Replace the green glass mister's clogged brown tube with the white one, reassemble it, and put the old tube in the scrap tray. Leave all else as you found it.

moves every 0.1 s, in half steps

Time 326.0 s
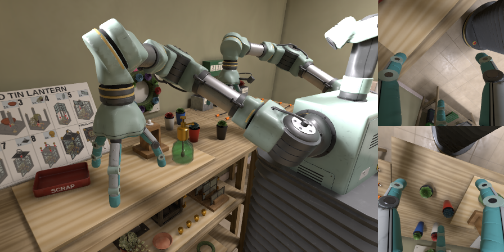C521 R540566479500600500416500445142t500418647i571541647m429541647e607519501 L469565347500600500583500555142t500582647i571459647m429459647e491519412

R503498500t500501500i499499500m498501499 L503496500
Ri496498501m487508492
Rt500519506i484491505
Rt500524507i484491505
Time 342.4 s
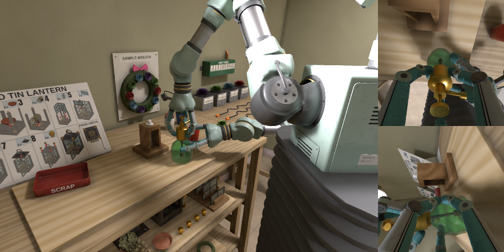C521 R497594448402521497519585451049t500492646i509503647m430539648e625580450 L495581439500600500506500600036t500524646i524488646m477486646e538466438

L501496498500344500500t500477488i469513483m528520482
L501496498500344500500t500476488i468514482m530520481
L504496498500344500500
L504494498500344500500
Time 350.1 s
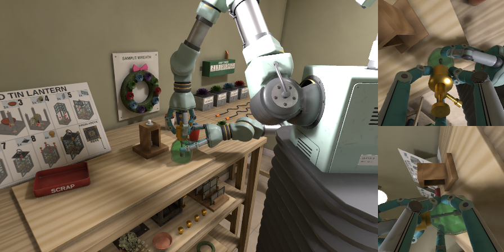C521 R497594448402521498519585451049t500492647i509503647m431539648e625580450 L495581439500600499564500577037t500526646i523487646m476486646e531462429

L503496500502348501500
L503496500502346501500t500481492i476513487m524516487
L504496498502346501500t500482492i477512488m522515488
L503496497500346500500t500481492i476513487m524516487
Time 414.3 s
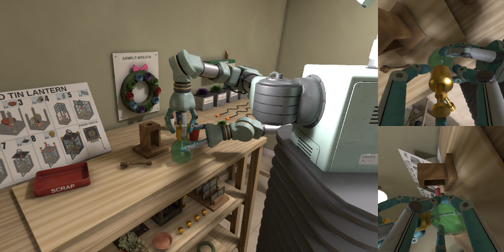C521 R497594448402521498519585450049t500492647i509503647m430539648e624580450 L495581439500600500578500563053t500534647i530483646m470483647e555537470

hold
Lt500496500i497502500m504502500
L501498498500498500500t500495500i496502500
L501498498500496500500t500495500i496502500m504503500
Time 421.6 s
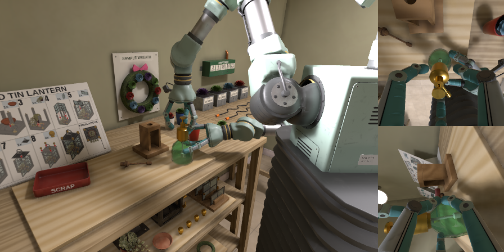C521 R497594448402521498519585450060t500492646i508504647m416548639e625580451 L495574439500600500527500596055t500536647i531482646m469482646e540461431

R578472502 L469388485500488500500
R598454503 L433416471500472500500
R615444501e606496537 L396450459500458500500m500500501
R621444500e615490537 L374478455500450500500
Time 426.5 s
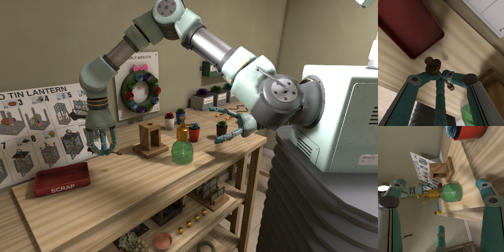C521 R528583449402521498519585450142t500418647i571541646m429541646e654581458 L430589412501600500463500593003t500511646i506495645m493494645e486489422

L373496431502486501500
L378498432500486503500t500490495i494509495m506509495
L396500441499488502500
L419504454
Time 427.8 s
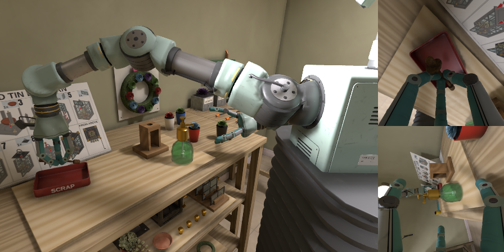C521 R528583449402521498519585451142t500418647i571541646m429541646e655581458 L403590398500600500454500589003t500512646i507496644m493496644e470508406

L505536497500484500500
L505560497500484500500
L503572497i497508497m503508497
L504566498
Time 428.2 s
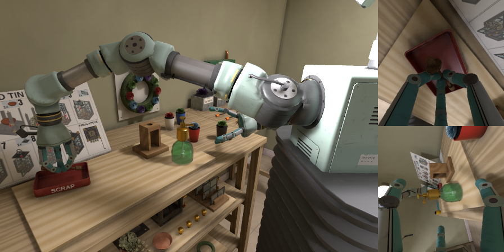C521 R528583449402521498519585450142t500418647i571541646m429541646e655581458 L403598398500600500448500585003t500512646i507496644m493496644e468513406

L503550497
L504528498
L504512498t501487493m502509496
hold
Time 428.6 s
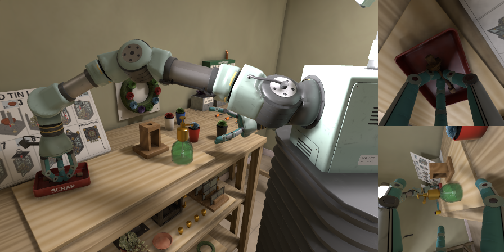C521 R528583449402521498519585451142t500418647i571541646m429541646e655581458 L403605398500600500447500585003t500512646i508496645m493496644e467516406

hold
hold
hold
L503496497500498500500t500490495i497506497m502505498
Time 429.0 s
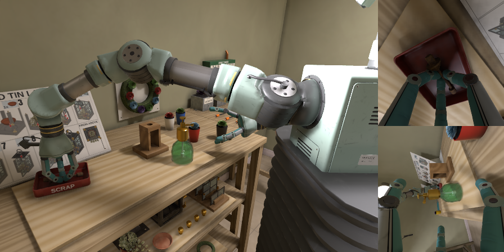C521 R528583449402521498519585450142t500418647i571541646m429541646e655581458 L403605398500600500447500585003t500512646i508496645m493496644e467517406

L504496498500496500500t500497498i499502499m500502499
Lt500501500i501500500m499500500
Lt500502500i502499500m498499500
L501496498499498502500t500503500i503498500m497499500
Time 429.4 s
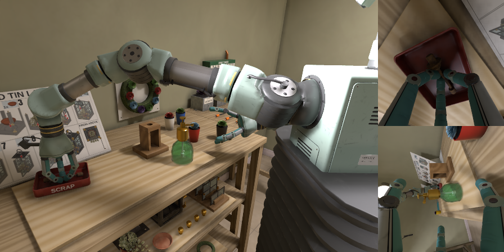C521 R528583449402521498519585450142t500418647i571541646m429541646e655581458 L403605398501600500446500584006t500515647i508495645m492495644e467517406

L503492497t500503499i504498500m496498500
L503470497t500511500i512493501m487493502
L504444498t500518500i519489501m481489502
L504414498502502501500t500523500i524486501m476486502
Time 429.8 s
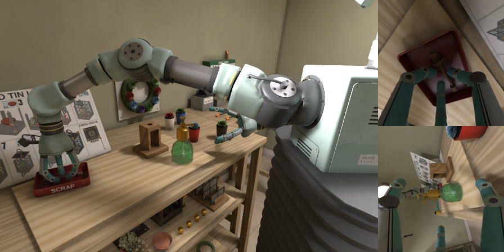C521 R528583449402521498519585450142t500418647i571541646m429541646e655581458 L403602398500600499445500584031t500526647i520489646m480489645e468515407

L504392498t500517500m483490501
L504380498
L504378498500502500500
L503386497m498499500
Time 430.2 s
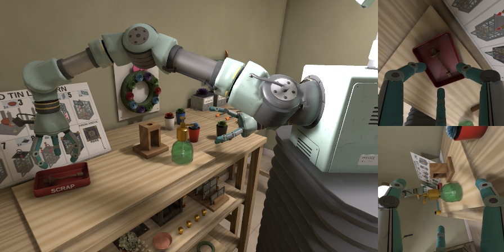C521 R528583449402521498519585450142t500418647i571541646m429541646e655581458 L403585398499600500446499584068t500543647i537479646m464479646e471506407

L503402497
L501432498500502500500
hold
hold
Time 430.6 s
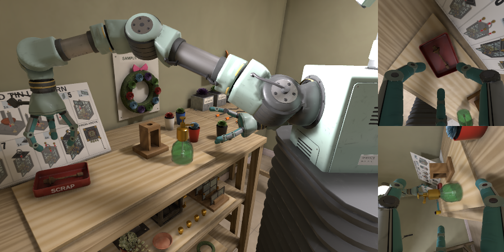C521 R528583449402521498519585450142t500418647i571541646m429541646e655581458 L403573398499600500447500585069t500543647i537479646m463479646e473501407

L504492498
hold
hold
hold
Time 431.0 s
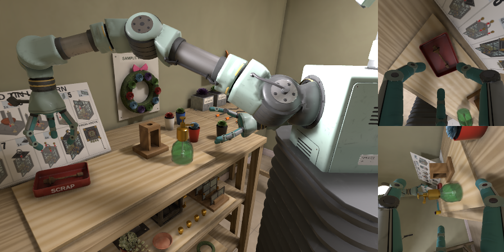C521 R528583449402521498519585450142t500418647i571541646m429541646e655581458 L403572398500600500447500585069t500543647i537479646m463479646e473500407

hold
hold
hold
hold
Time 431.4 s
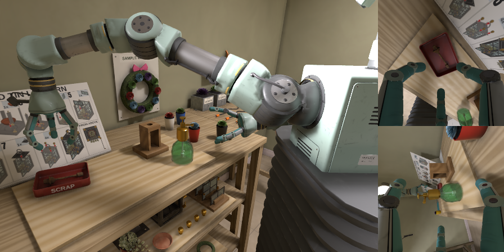C521 R528583449402521498519585450142t500418647i571541646m429541646e655581458 L403572398500600500447500585069t500543647i537479646m463479646e473500407

hold
hold
hold
hold
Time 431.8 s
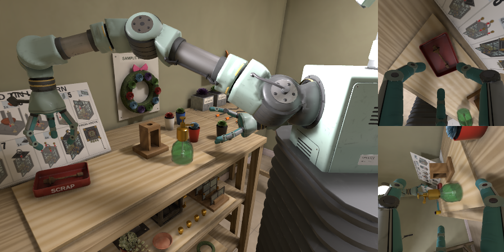C521 R528583449402521498519585450142t500418647i571541646m429541646e655581458 L403572398500600500447500585069t500543647i537479646m463479646e473500407

done
